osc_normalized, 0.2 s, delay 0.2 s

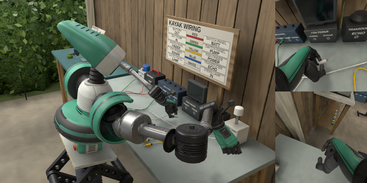R 514 -362 120, 38 19 -90, -1 -98 -21, 12, tips 17 28 106, 17 67 107, 6 43 74, -10 40 66, -21 39 60. L 543 82 39, 10 -37 -92, -89 -45 8, 3, tips 18 -33 107, 18 -58 108, 6 -43 70, -10 -41 63, -22 -40 57. Base. Camera -255 -940 805, 43 80 -42, 88 -48 -1

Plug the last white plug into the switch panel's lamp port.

[0.000, 0.000, 0.000, 0.000, 0.000, 0.000, 0.74, 0.000, 0.000, 0.000, 0.000, 0.000, 0.000, 0.000, 0.000, 0.000, 0.000, 0.000, 0.000, 0.000, 0.000, 0.000, -0.002, 0.043, 0.023, -0.019, 0.022, 0.051, 1.00, 0.000, 0.000, 0.000, 0.000, 0.000, 0.000, 0.000, 0.000, 0.000, 0.000, 0.000, 0.000, 0.000, 0.000, 0.000, 0.000, 0.000, 0.000]
